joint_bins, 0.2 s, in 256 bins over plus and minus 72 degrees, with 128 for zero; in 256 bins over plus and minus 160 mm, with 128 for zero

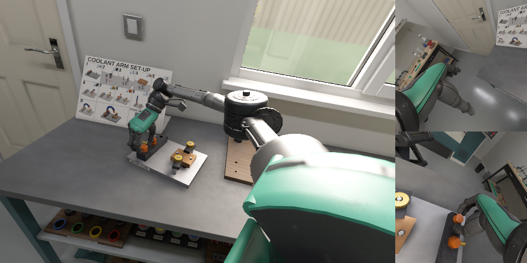R joints 97 56 -98 51 133 -86 -101, 553 -400 70, 1 1 -100, -3 100 1, 30, tips 15 24 124, 23 69 126, 6 69 125, -10 40 66, -21 39 60. L joints 122 -4 -48 55 50 -112 45, 556 -38 488, 0 0 -100, -100 0 0, 96, tips 15 12 123, 21 -106 124, 4 -106 125, -13 -107 122, -28 -104 102. Torso joints 199. Base. Head -53 26. Camera 136 -74 487, 45 -72 -53, -79 -60 15

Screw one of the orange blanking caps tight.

127 119 129 114 125 115 110 82 128 128 128 128 128 128 128 128 128 128 128 128 128 128 128 128 128 128 128 128 128 128 255 128 128 128 128 128 128 128 128 128 128 128 128 128 128 128 128 128 128 128 128 128
